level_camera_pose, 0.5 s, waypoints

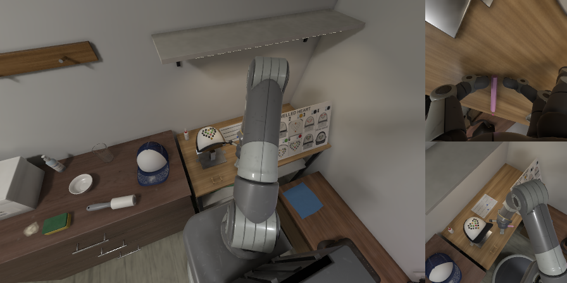R 191 922 549, 8 99 9, 61 -12 79, 26, tips 0 -25 158, 30 124 157, 0 23 160, -30 117 163. Camera 1710, 0 80 60, 100 0 0
R548730387508599509561488579026t500500500i500500500m500500500r500500500

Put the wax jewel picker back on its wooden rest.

R549725385518598507592481534025m500501500r500504496
